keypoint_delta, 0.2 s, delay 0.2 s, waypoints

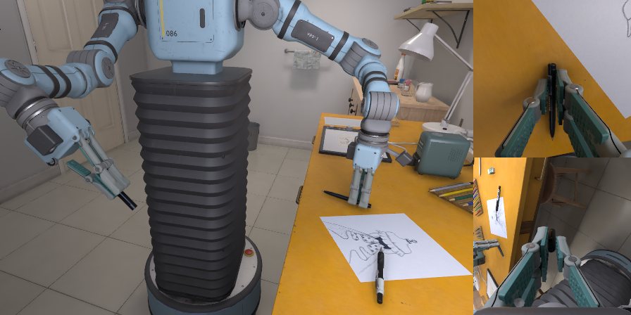R -210 240 425, 68 72 -14, -74 68 -5, 9. L 314 361 602, 0 100 0, -58 0 -82, 9. Camera 1130, 1 39 92, 100 -2 0

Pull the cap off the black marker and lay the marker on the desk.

R500499501493506498507494500 L500501500488499483511499515
